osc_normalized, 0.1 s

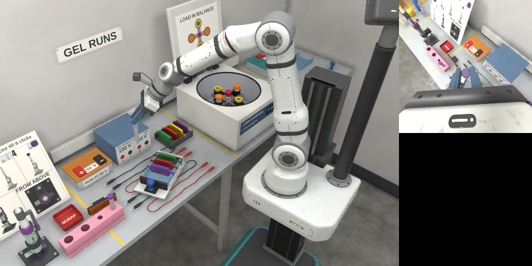R 291 -505 341, 45 -45 -77, -70 -71 1, 20. Base. Camera 961 316 1117, -61 -48 -63, -62 78 0

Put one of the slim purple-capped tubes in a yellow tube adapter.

[-0.160, -0.013, 0.012, -0.006, -0.002, -0.064, 0.67, 0.000, 0.000, 0.000]
